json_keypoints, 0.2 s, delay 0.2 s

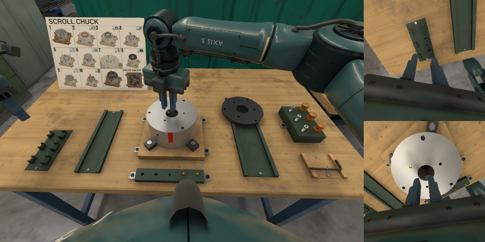R 474 52 1005, 0 0 -100, -38 -93 0, 18. L 409 443 1027, 1 0 -100, -49 -87 -1, 29. Base. Head 2 47. Camera 109 2 1331, 68 2 -73, 3 -100 0
{"right": {"points": [474.0, 52.3, 1125.2, 481.3, 69.2, 1005.2, 467.2, 34.4, 1005.3]}, "left": {"points": [407.5, 443.3, 1147.2, 397.0, 422.2, 1027.0, 421.0, 464.7, 1027.3]}, "base": [0.0, 0.0, 0.000], "head": [0.028, 0.820]}

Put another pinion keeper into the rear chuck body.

{"right": {"points": [366.0, 19.0, 1116.3, 368.5, 37.3, 996.2, 362.4, 0.2, 996.3]}, "left": {"points": [407.3, 443.1, 1147.4, 396.9, 422.1, 1027.2, 420.8, 464.6, 1027.6]}}
